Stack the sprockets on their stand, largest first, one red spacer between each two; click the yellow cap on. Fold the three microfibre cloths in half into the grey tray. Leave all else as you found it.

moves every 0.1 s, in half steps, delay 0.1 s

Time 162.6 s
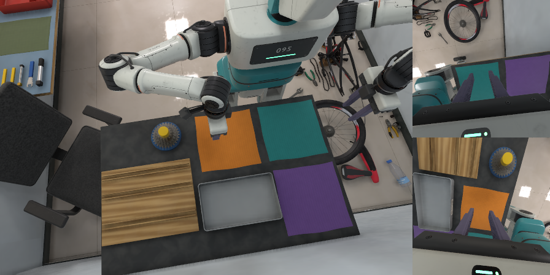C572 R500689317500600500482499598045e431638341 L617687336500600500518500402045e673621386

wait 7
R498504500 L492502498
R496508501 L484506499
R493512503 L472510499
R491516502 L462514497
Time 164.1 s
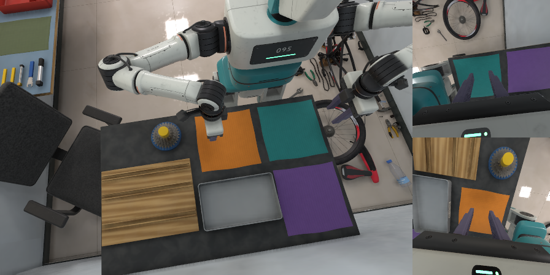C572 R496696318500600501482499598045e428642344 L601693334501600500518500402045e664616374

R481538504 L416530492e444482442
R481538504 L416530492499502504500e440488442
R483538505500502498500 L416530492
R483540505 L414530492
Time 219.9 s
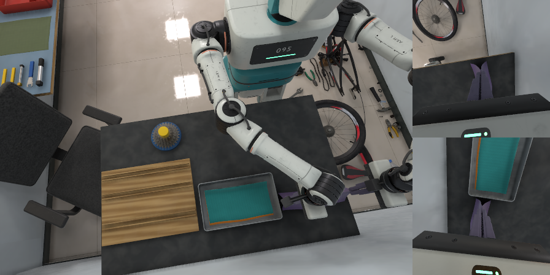C572 R570708261504600495484505599002e511648313 L623708270497600494517495402002e648639345

R498440500496500499500 L500440500496502499500
R494442499 L496442499496500499500
R480450496494500499500 L483452495494500499500
R465464491492500498500 L465464489493500497500
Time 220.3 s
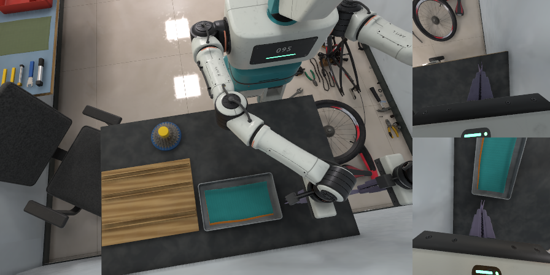C572 R568694261505600492484509598002e509640314 L621694270497600491517491402002e647632347

R450480484492500498500 L452480487493500497500e476480495
R442496483492500498500 L446494484492500498500e475484493
R442502483492500498500 L444502483490500498500
R442504483492500500500 L444504483490500498500
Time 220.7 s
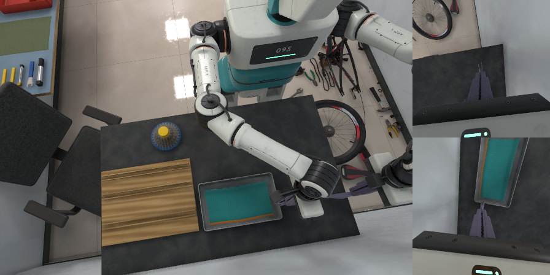C572 R557691257507599485484515597002e494639312 L610691267499599485516485402002e642629345

R440502482492500500500 L444502483490500498500
R442502483490500498500 L442504483490500498500
R440502482490500498500 L442504483490500498500
R440504484492500498500 L444504483490500498500
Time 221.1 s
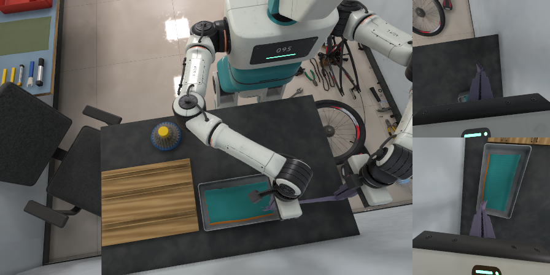C572 R544692254508597478484523596002e480640312 L597692263501598478516478404002e635628342

R442504485492500500500 L444504483490500500500
R442502483490500500500 L444504483490500500500
R442502483490500498500 L446502484490500498500
R442502483492500498500 L444502483490500498500
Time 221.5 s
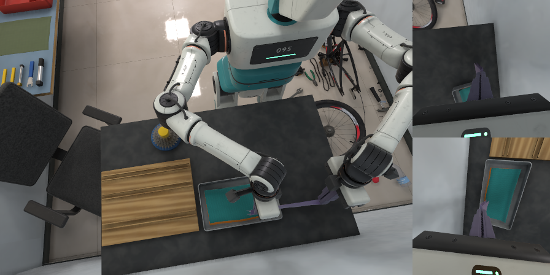C572 R533692251508596473484528594002e471641314 L586692260501596472516472405002e630628340

R442502483492500498500 L444504483490500498500
R442502483492500498500 L446504484490500498500
R442502483490500500500 L446504484490500498500
R444502485492502500500 L448504484492500498500
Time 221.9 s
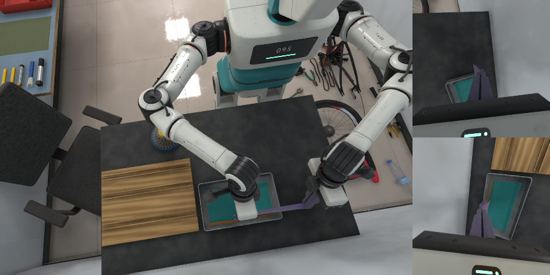C572 R519693247510593466484535592002e457644319 L572693256502593465515465408002e619629338

R450502486492502498500 L452504485492500498500
R454502487492500498500 L456502485492500498500
R458502488494500499500 L462502487492500498500
R461502489494500499500 L465502489494500499500
